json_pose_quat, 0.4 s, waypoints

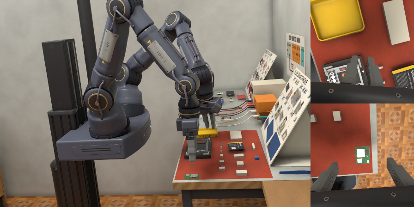R 389 -327 865, 1 0 -100, 0 -100 0, 87. L 439 5 855, 9 26 -96, 94 -33 0, 16. Base. Camera 486 -1441 1286, -18 96 -22, 98 16 -10
{"right": {"position": [0.389, -0.327, 0.865], "rotation": [0.002, 1.000, -0.001, 0.003], "gripper": 0.087}, "left": {"position": [0.439, 0.005, 0.855], "rotation": [0.079, -0.808, -0.572, -0.113], "gripper": 0.016}, "base": [0.000, 0.000, 0.000]}

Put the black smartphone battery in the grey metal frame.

{"right": {"position": [0.449, -0.223, 0.858], "rotation": [0.001, 1.000, -0.001, 0.004]}, "left": {"position": [0.456, 0.082, 0.854], "rotation": [0.080, -0.586, -0.804, -0.059]}}
